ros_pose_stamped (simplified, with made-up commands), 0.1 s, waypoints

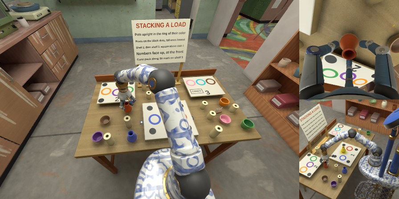R 564 254 78, 1 0 -100, 0 100 0, 59, tips 0 -37 147, 33 19 147, -32 19 147. Base. Head -6 49. Camera 18 143 738, 66 -7 -75, -10 -99 0
pose: {position: {x: 0.5639, y: 0.2542, z: 0.0781}, orientation: {x: 0.000, y: 1.000, z: 0.002, w: 0.005}}
gripper: {position: 0.0585}
thumb: {thumb_x: 0.0000, thumb_y: -0.0371, thumb_z: 0.1468}
index: {index_x: 0.0326, index_y: 0.0187, index_z: 0.1473}
middle: {middle_x: -0.0320, middle_y: 0.0187, middle_z: 0.1468}
base: {forward: 0.0000, left: 0.0000, turn_left: 0.000}
head: {pan: -0.100, tilt: 0.849}

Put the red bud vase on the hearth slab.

pose: {position: {x: 0.5641, y: 0.2542, z: 0.0778}, orientation: {x: 0.000, y: 1.000, z: -0.001, w: 0.010}}
gripper: {position: 0.0519}
thumb: {thumb_x: 0.0000, thumb_y: -0.0311, thumb_z: 0.1468}
index: {index_x: 0.0266, index_y: 0.0157, index_z: 0.1473}
middle: {middle_x: -0.0270, middle_y: 0.0157, middle_z: 0.1468}
base: {forward: 0.0001, left: 0.0001, turn_left: 0.000}
